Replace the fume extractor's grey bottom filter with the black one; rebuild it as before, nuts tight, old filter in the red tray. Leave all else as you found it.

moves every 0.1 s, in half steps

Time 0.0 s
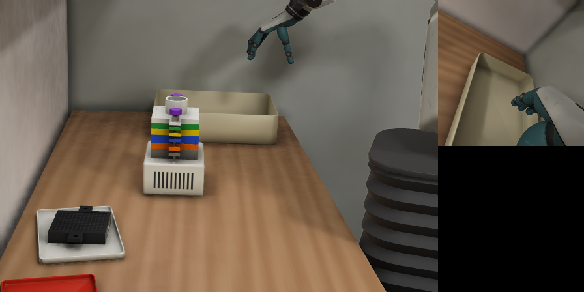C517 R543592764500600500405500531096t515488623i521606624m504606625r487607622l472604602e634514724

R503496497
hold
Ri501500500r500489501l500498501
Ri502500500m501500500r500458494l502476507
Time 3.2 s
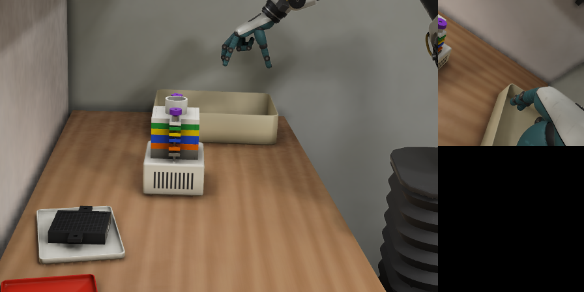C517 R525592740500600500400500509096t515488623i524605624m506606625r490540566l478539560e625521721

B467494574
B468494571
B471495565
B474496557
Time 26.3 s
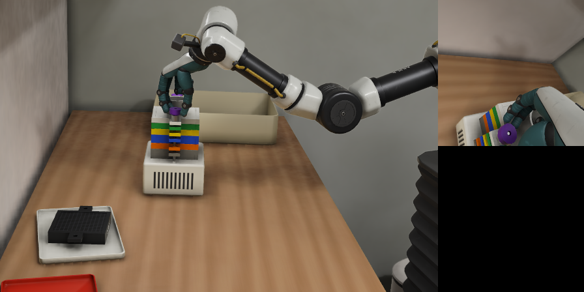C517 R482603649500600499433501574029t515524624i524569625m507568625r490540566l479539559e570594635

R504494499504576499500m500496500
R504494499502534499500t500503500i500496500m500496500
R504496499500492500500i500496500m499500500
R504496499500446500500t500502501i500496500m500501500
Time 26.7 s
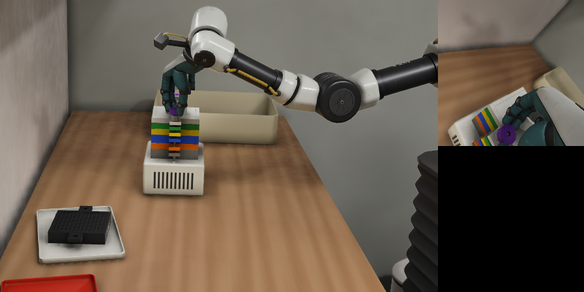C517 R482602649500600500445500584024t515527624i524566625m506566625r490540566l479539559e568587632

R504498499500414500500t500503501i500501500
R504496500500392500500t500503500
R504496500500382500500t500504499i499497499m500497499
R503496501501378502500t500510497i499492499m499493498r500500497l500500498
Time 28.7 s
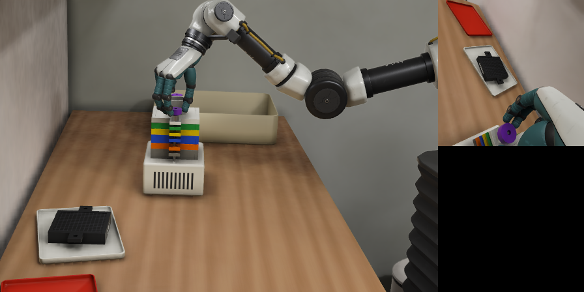C517 R482602649500600500418500442031t516524624i524570625m506570625r490540565l479539558e567591658

R503496497500620500500t499499500
R503496497500620500500
R503496497500622500500
R502496495502622499500
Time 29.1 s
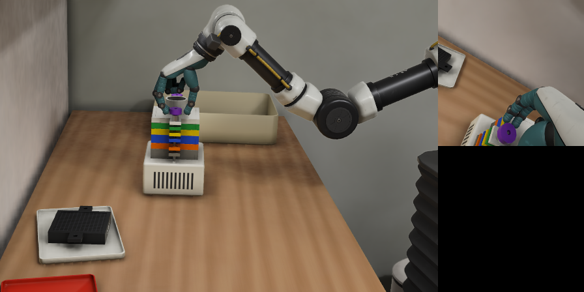C517 R482603649500600499402500521032t515523624i524570625m506570625r490540566l478539560e571600645

R500496496502622499500
R500494496502620499500t500505500i499494500m500496500
R501494497504604499500
R504494499504580499500i500494500m500496500
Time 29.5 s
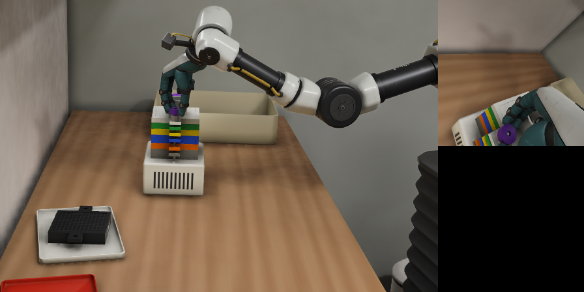C517 R482602649500600499443501582024t515527624i524566626m506567625r490540566l478539560e569590633

R504496499502536499500t500504500i500499499m500496500
R504496500500496500500t500504500m500496500
R504496500500452500500t501506498i499495498m500498499r500501499l501500499
R504496500500418500500t501513496i499490498m500495498r500500497l501500497
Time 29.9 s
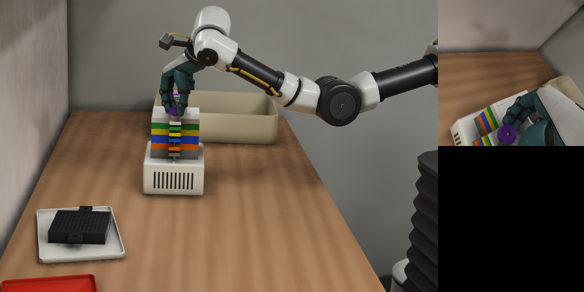C517 R482602649500600500435501576021t516529624i524566625m506565625r490540565l479539559e569589633

R504496500500394500500t500513496
R504496499501384502500t500515496i498490498m500494498r500500497
R504496499501378502500t500516495i498489497m500494497r500500497l501501497
R504496499500376500500t501518494i498488496m499493497r500500497
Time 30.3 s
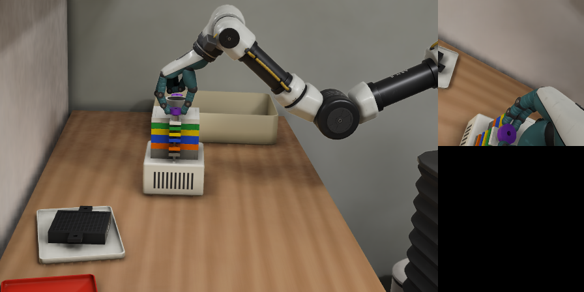C517 R482602649500600500400500508020t515530624i524565626m506564624r490540562l479539556e571599643

R504496500500376500500r500500497
R503496501500376500500r500500497l500500498
R503496501498386501500l500500498
R502496499497394499500
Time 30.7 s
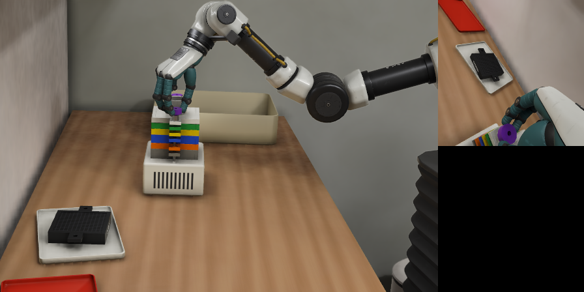C517 R482602649500600501425500434019t515530624i524564625m505564624r491540558l479540553e568593657

R502496499497410499500t500509498i499494499m500497499
R502496499498434501500t499500500i500500501m500500501r500500501l500500501
R502496499500452500500t500498500i500502500m500502500
R504496499500464500500t500496500i500504500m500504500
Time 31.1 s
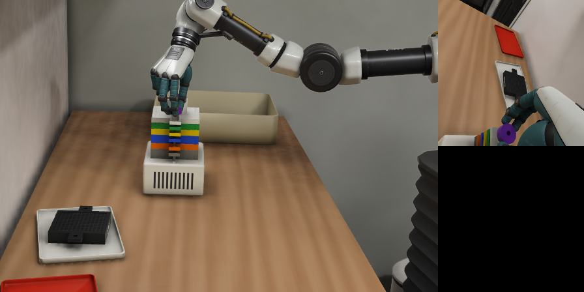C517 R482602649500600500461500408023t516528624i525566626m505565625r491540559l479540554e563576658

R504496499500486500500i500504499m500504499
R504496499500512500500
R506496498501538502500t500498500i500502500m500502500r500500502l500500502
R507496497501556502500t500498500i499501500m501501501l500499504
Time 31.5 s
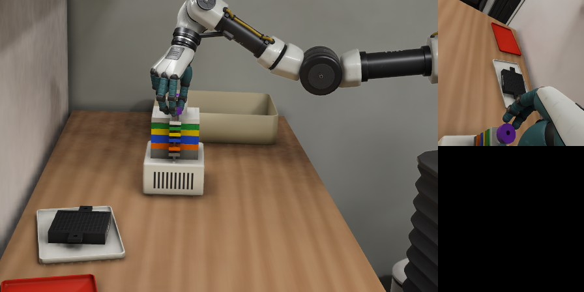C517 R482602649500600500450500413030t515525624i525570625m505569624r491540560l479540555e564578659

R507496497500566500500m501501501
R505496496500584500500t500498500m501501501r500500502l500500504
R503496497500604500500l500500502
R503498497498618501500r500500502
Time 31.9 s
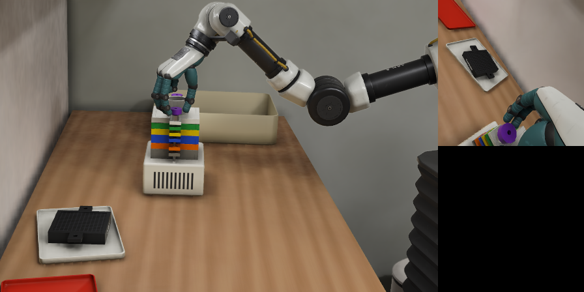C517 R482602649500600500410500457032t515523624i524570625m506570625r491540563l478539559e569595656

R503496497498622501500r499500502l501500501
R503496497500624500500
R502494495502622499500r500500502
R500496496502624499500
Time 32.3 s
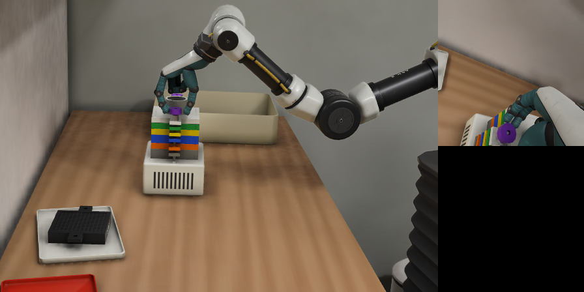C517 R482602649500600499408500539032t515523624i524570625m507570625r490540565l479539560e571599641

R500496496502620499500t500504500i500496500m500495500
R501496497502606499500i500495500r500501501
R504494499504584499500m500495500
R504496499502550499500t500503500i500495500m500496500
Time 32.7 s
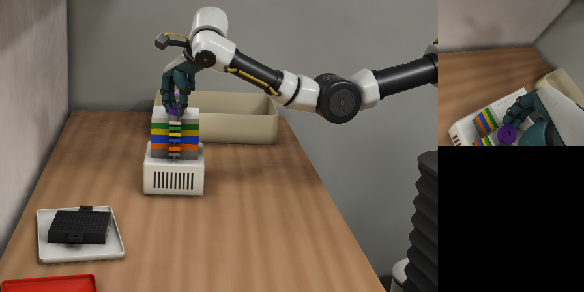C517 R482602649500600500452500587024t515527624i524566625m507566626r490540566l479539560e568588632

Rt500503500m500499499
R504496499500504500500i500501500m500500499
Ri499498500m500497499
Rt500509498i499494498m499492498r500500498l500500498
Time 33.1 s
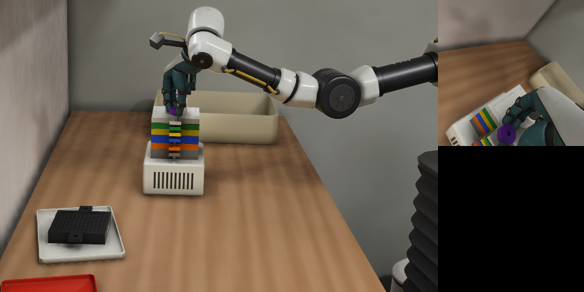C517 R482602649500600500455500590023t516528624i524565626m507566625r490540566l479539560e568585631

R504496499500496500500t501517495i498489497m499488496r500500497l500500497
R504496499500486500500t501519494i498488496m499488496
R506496498500466500500t502520494r500500497l501500497
R506496498500434500500t501519494m500489496r500500497
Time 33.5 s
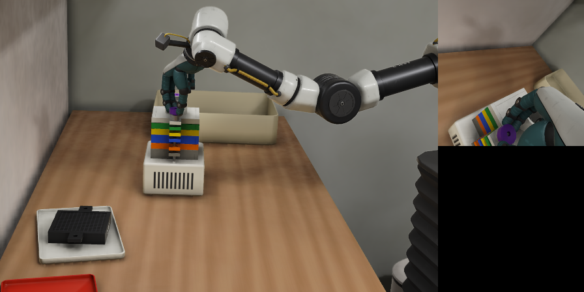C517 R482602649500600500442500581019t516530624i523564625m506564625r491540562l479539556e568588632

R504496499500406500500t500517495m500490496l501501498
R504496499500390500500t500518494i499488497m500489496r499500497l500500498
R504496500500382500500l500500498
R504496500500376500500i499489497r500500497l500500498
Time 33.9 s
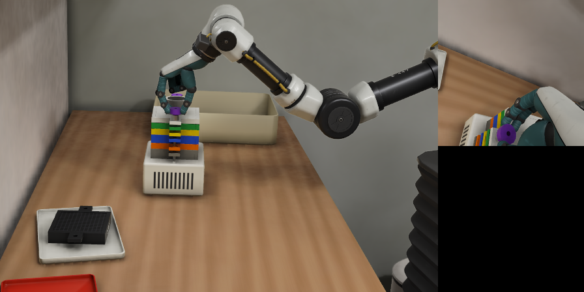C517 R482602649500600500402500520019t516530624i524563626m506564626r490540559l479539554e571598641

R504496499500376500500t500517494l500501498
R504496499500376500500t499516495i498490497m500490496r500501498
R504496499498380501500t499514496i498491497m500491497l500501499
R504496500498390501500l500501499
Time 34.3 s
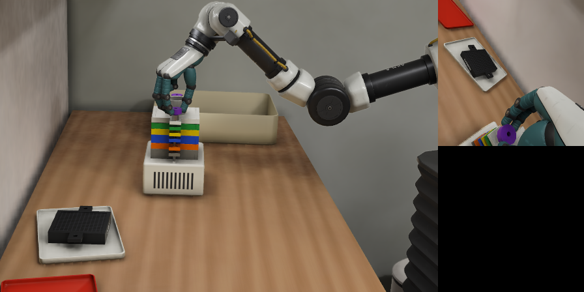C517 R482602649500600501418501442019t515529624i524563625m507564626r490541557l479541552e569595655

R504496500498398501500t500511497i499493498m499493498r500501499
R504496500498418501500t500505499i500498499m500497499
R504496500498440501500t500499500i500501500m500501500r500500501l500499501
R503496501500454500500t500497500i500503500m500503500r500499501
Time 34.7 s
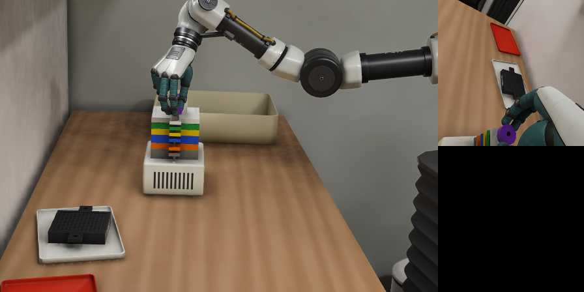C517 R482602649500600500457500410022t516528624i524565626m506566626r490541557l478541552e564579659

R504496500500472500500t500495500i500505500m500505500
R506496498500496500500t499494500i499507500m500506500r500499502l501499502
R506498498500524500500t500497500r500500506l501498503
R506496498500546500500i499502500m500502499r500500505l501499505
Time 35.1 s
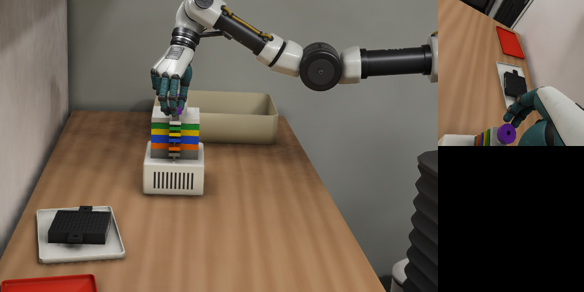C517 R482602649500600500456500410034t515523624i524572626m506572626r490540561l479539554e563576658

R506496498500560500500m500500499r500499503
R505496496500572500500i500499500r500500502l500500502
R503496497500592500500r500500502l500500502
R503498497500610500500
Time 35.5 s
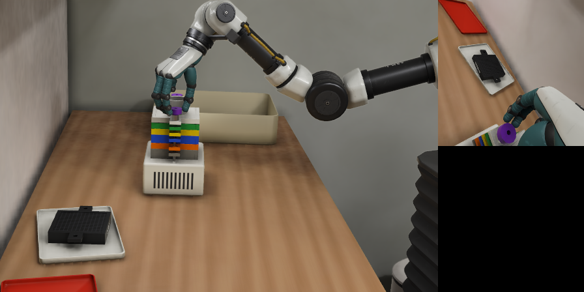C517 R482602649500600500415500447033t515523624i523571626m506571625r491540564l479539558e568593657

R503496497500622500500r500500502
R502496495500624500500l500500501
R502496495500622500500
R503496497502622499500
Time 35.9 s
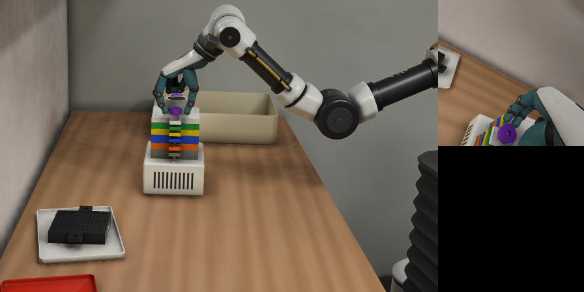C517 R482602649500600499404500527033t515523624i524571626m506571625r491540566l479539559e571600644

R501496497502622499500
R501496497502616499500t500504500i500494500m500496500
R503496497502598499500
R504494499504568499500t500504500i500494499m500496500
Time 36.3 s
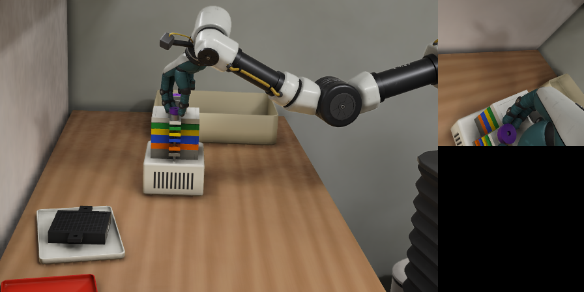C517 R482602649500600499446500584026t515526624i524566626m506568625r491540566l479539559e569590633

R504494499502526499500t500504500i500496499m500496500
R504496499500482500500i500499499m500496500
R504496500500438500500t500504500m500496500
R504496500500408500500t500505498i499497499m500498499
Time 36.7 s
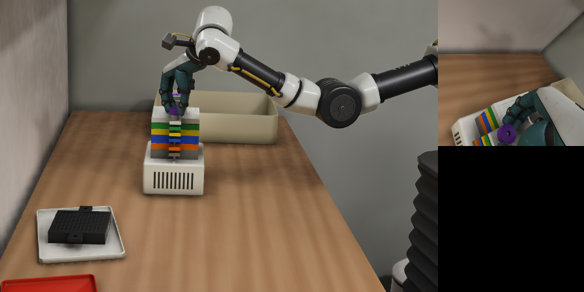C517 R482602649500600500431500573022t516528625i524566625m506565625r491540566l479539559e569591633

R504496500500390500500t500512497i499492499m500496498r500500497l501501498
R504496499500382500500t500516495i499490498m500494497
R502496499501376502500t500517495i499490497m499492497l501501497
R502496499501376502500t500518494i498489497m499491497r500500497
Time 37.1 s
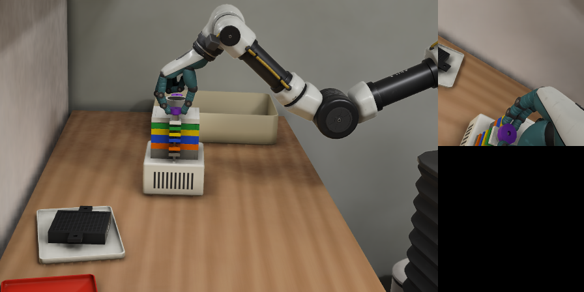C517 R482602649500600500400500501019t516530624i524564625m506565625r491540563l479540557e571599644

R502496499500376500500i498490497l500500498
R503496501500380500500m500492497r499500497l500500498
R503496501498388501500r499500497l500500498
R502496499497400499500t500516495i499492497m500494497r500500498
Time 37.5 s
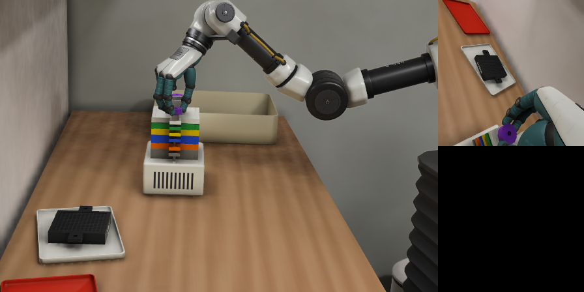C517 R482602649500600501429500430019t516530624i523564625m506564625r490540559l479540554e568592657

R502496499497418499500t500507498i500497499m500497499r501500500
R502496499498440501500t500499500i500501500m500501500r501500502l500500501
R502496499498454501500t500497500i500503500m500503500
R504496499500470500500t500496500i500505500m500505500
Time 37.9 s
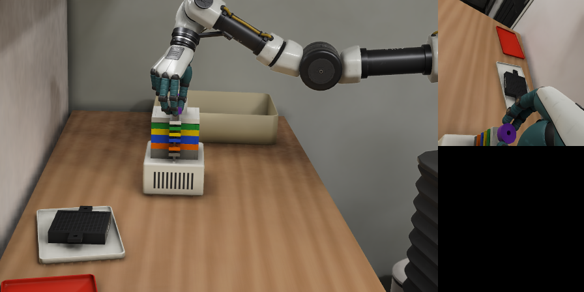C517 R482602649500600500462500407024t517527624i524566625m506566625r491540561l479540555e563576658

R506496498500494500500
R506496498500520500500l500500501
R506496498500544500500t499498500i500502500r499500502l500500502
R506496498500558500500l501499503
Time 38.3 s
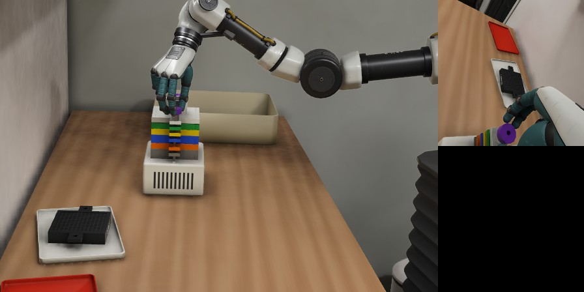C517 R482602649500600500448500415031t516524624i524570625m506570625r491540562l479540556e564580659

R506496498500570500500m500501500r499500502
R505496496500590500500r500500502l500500502
R503496497500610500500r500500502l500500502
R502498495500620500500
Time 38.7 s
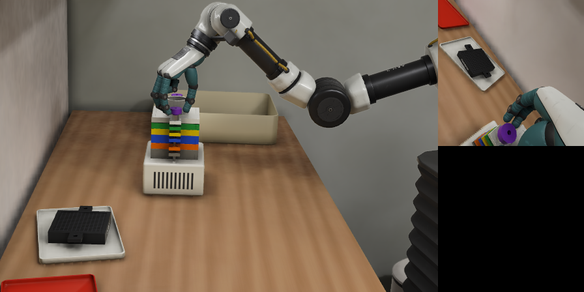C517 R482602649500600500407500464032t516524624i524571625m506571625r490540565l479539559e569596655

R503496497500622500500r500501502
R503496497502622499500
R501496497502624499500
R500496496502624499500
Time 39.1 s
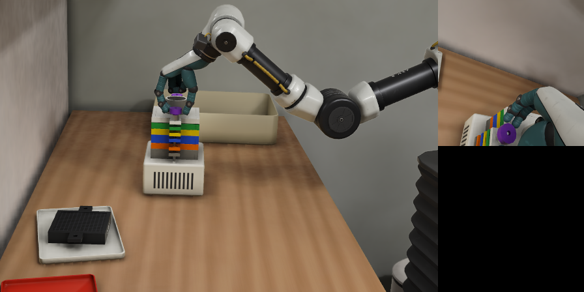C517 R482602649500600499411501545032t516524624i524571625m506571625r490540566l479539560e571598640

R503496497502616499500t499504500i500496500m500496500
R503494497504598499500
R502494499502572499500i500496500
R502494499503530501500t500503500i500496500m500496500
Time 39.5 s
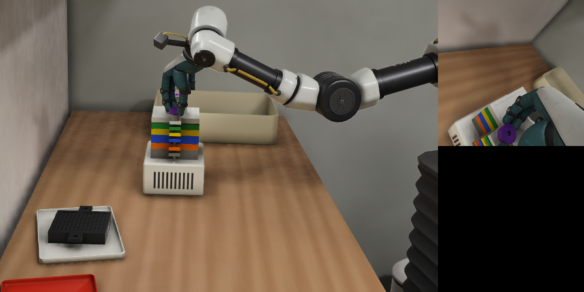C517 R482602649500600500449500586025t515527624i524567625m506567625r490540566l479539560e568587632

R504496500500486500500t500503500i500496500m500496500
R504498499500442500500t500499500i500498500m500499500
R504498499500412500500t501507498i499497499m500498499r500500499l500500499
R504498499500392500500t501515496i499493498m500495498r500500497l500500497
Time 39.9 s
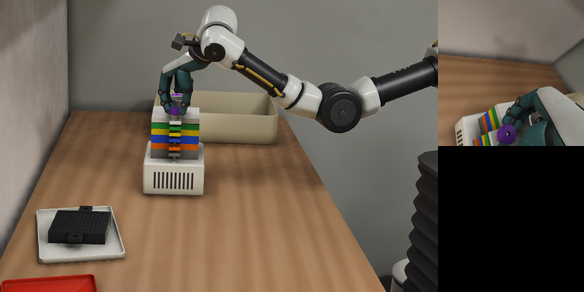C517 R482602649500600500420500560021t515529624i524565625m506565625r490540566l479539559e570594635

R504496499500382500500t502520494i498491497m500492497l501500497
R504496499500378500500i499490497r500500497
R502496499501376502500t502519494i498488497m500491497r500500497l501501497
R502496499501378502500
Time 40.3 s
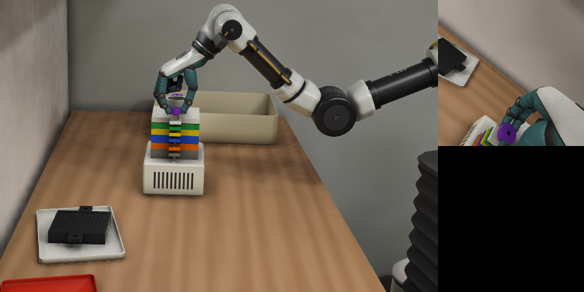C517 R482602649500600500402500482019t515530624i524565625m506563624r490540562l479540555e571599648

R504496499500382500500r500500497
R504496499499388498500r500500497l500500498
R504496499499398498500t501517495i499490497m500493497
R504496499498418501500t501508498i500495499m500497499r499500500
